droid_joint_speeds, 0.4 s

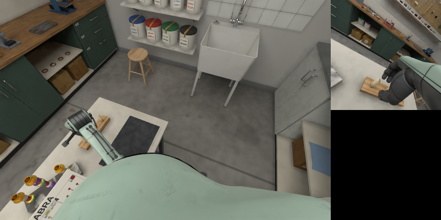R joints -27 14 104 7 -82 -10, 572 297 138, 0 1 -100, 79 62 0, 34, tips 19 29 149, 31 83 150, 8 83 150, -13 48 80. Torso joints 766. Base. Camera 98 -23 878, 53 -18 -83, -32 -95 0

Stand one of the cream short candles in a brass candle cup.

[0.01, 0.00, -0.01, 0.01, 0.02, -0.01, 0.70, 0.000, 0.000, 0.000, 0.000, 0.000, 0.000, 0.000, 0.000, 0.000, 0.000, 0.000, 0.000, 0.000, 0.000, 0.000, 0.000]
